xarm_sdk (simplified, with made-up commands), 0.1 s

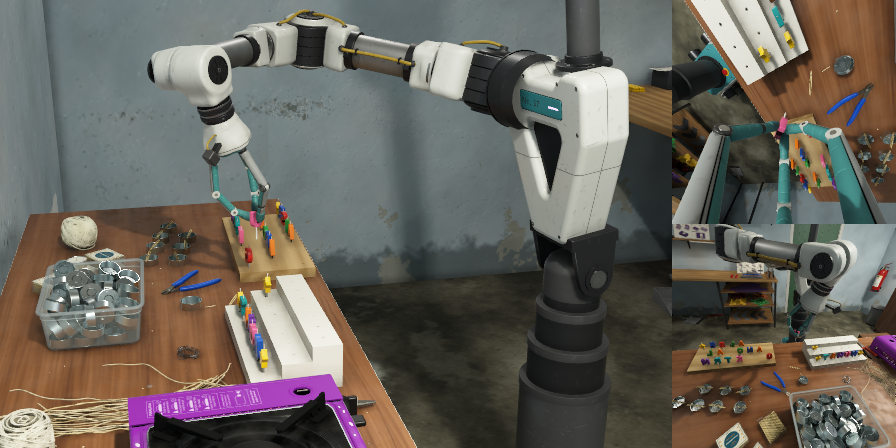R 503 -279 162, -31 -14 -94, 45 -89 -2, 4, tips 0 -13 198, 2 3 198, -8 5 198. Base. Camera 894 1190 647, -33 -89 -31, -94 35 0
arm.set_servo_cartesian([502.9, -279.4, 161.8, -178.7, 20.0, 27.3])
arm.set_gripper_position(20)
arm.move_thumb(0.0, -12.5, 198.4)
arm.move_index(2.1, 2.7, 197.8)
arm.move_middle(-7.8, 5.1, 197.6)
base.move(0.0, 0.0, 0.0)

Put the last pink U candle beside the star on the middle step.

arm.set_servo_cartesian([512.3, -213.9, 161.5, -178.6, 20.0, 46.8])
arm.set_gripper_position(0)
arm.move_thumb(0.0, -6.9, 196.7)
arm.move_index(-4.3, -2.3, 194.9)
arm.move_middle(-3.6, 1.5, 195.8)
